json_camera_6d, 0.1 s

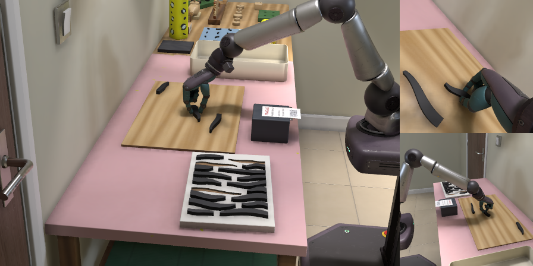R -14 -75 1919, -2 91 42, -99 4 -14, 5, tips 15 32 124, 16 60 126, 6 43 71, -10 41 64, -21 40 58. Base. Camera 774, 2 -91 -42
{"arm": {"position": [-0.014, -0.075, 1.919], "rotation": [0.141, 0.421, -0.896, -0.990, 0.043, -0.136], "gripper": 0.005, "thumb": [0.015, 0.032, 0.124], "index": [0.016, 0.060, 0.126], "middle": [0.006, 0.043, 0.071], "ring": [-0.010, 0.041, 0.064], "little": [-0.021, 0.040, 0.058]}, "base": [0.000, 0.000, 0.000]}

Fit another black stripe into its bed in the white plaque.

{"arm": {"position": [-0.015, -0.079, 1.916], "rotation": [0.139, 0.420, -0.897, -0.990, 0.043, -0.134], "gripper": 0.000, "thumb": [0.016, 0.040, 0.122], "index": [0.017, 0.052, 0.123], "middle": [0.006, 0.043, 0.068], "ring": [-0.010, 0.041, 0.062], "little": [-0.020, 0.039, 0.055]}, "base": [0.000, 0.000, 0.000]}
